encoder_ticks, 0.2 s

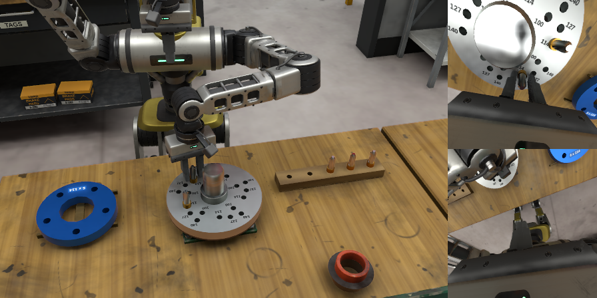R joints 148 11 -96 88 -33 98 -102, 277 13 332, 0 0 -100, 0 -100 0, 0. L joints 104 24 -95 97 -77 89 -87, 425 53 88, 0 0 -100, 34 -94 0, 23. Torso joints 438. Camera 1223 98 841, -76 3 -65, 5 100 -1
3736,2176,956,3047,1673,3165,885,0,3233,2316,963,3154,1172,3058,1056,23,438

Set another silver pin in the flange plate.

3736,2176,956,3048,1673,3164,885,0,3250,2314,976,3145,1189,3078,1052,23,438
